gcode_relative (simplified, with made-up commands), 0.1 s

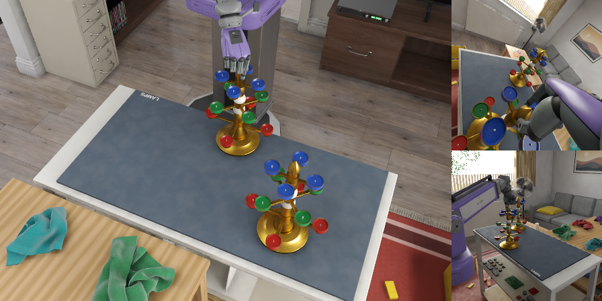R 511 374 309, 0 0 -100, 68 74 0, 7, tips 14 28 122, 15 66 123, 7 32 77, -8 29 70, -16 30 60. Base. Camera 1416 889 1163, -55 -35 -76, -53 85 0

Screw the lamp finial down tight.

G91 G1 X0.0 Y0.0 Z0.0 A0.0 B0.0 C-7.5 S0.0
M100 (middle) 0.3 -0.3 -1.2
M100 (ring) 0.0 0.2 -1.2
M100 (little) -0.1 0.7 -1.0
